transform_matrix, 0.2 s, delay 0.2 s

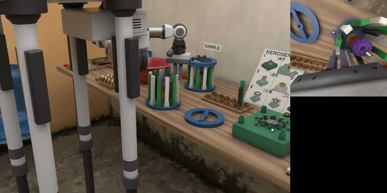R 625 136 152, 0 0 -100, -49 87 0, 11. Base. Camera -345 -803 558, 59 73 -35, 78 -63 0
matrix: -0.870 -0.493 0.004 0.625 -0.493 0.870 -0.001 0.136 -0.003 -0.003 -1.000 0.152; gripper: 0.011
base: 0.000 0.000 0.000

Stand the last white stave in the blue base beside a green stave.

matrix: -0.870 -0.493 -0.002 0.624 -0.493 0.870 -0.007 0.136 0.006 -0.005 -1.000 0.150; gripper: 0.034
